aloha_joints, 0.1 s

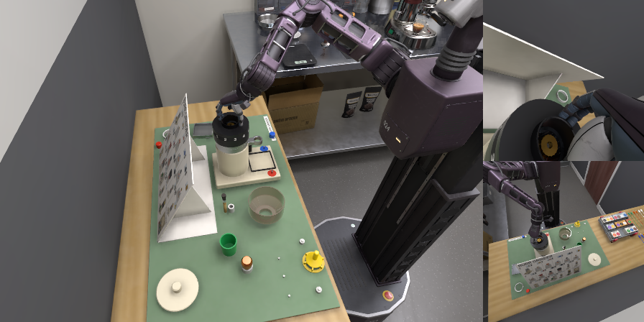R joints 125 35 -136 103 74 -69 106, 551 -210 1063, -1 -1 -100, 78 -63 0, 61, tips 14 2 105, 20 76 106, 5 76 106, -8 35 47, -19 35 43. Torso joints 704. Base. Camera 637 539 1665, -11 -68 -73, -98 18 -2
[2.183, 0.616, -2.371, 1.806, 1.299, -1.200, 1.853, 0.76, 0.014, 0.002, 0.105, 0.020, 0.076, 0.106, 0.005, 0.076, 0.106, -0.008, 0.035, 0.047, -0.019, 0.035, 0.043, 0.704, 0.000, 0.000, 0.000]

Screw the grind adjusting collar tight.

[2.099, 0.835, -2.205, 1.866, 1.187, -1.048, 1.370, 0.76, 0.014, 0.002, 0.105, 0.020, 0.077, 0.106, 0.005, 0.077, 0.106, -0.008, 0.035, 0.047, -0.018, 0.035, 0.043, 0.702, 0.000, 0.000, 0.000]
